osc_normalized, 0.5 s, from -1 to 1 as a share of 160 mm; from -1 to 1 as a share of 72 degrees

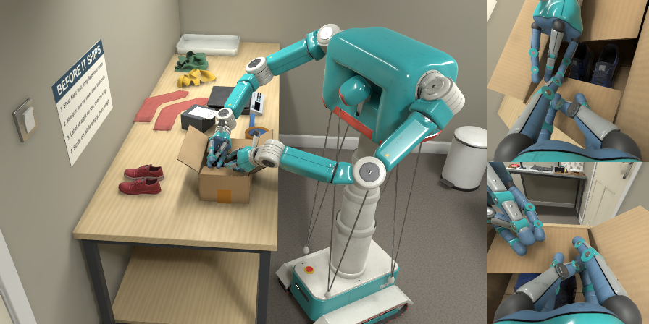R 602 -112 127, 55 80 -25, 54 -57 -62, 0, tips 0 21 112, 18 0 131, 0 24 130, -18 0 131. L 556 -64 139, 25 -79 -56, -94 -35 8, 0, tips 0 -21 112, 18 0 131, 0 -24 130, -25 0 131. Base. Camera 1095 1098 997, -37 -74 -56, -90 44 1

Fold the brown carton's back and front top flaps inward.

[0.002, 0.002, -0.002, -0.003, 0.001, 0.002, 1.00, 0.000, 0.000, 0.000, 0.000, 0.000, 0.000, 0.000, -0.018, -0.003, 0.002, 0.000, -0.008, -0.230, 0.065, 0.402, 0.005, -0.033, -0.010, 1.00, 0.000, 0.000, 0.000, 0.000, 0.000, 0.000, 0.000, 0.000, 0.000, 0.043, 0.000, -0.001, 0.000, 0.000, 0.000]
